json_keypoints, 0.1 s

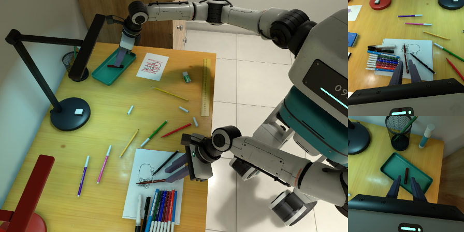R 413 -724 51, 33 -28 -90, -65 -76 0, 34. L 547 -185 52, 50 -29 -82, -51 -86 0, 21. Camera 725 67 873, -33 -43 -84, -79 61 0
{"right": {"points": [374.1, -691.3, 159.7, 430.8, -703.7, 51.2, 395.5, -745.0, 51.0]}, "left": {"points": [487.0, -149.9, 150.4, 536.4, -202.4, 52.4, 557.1, -167.4, 52.5]}}

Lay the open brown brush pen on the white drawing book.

{"right": {"points": [360.6, -671.8, 188.8, 425.2, -674.4, 80.2, 373.3, -735.1, 80.1]}, "left": {"points": [469.3, -133.8, 179.6, 508.8, -203.0, 81.4, 549.2, -134.4, 81.6]}}
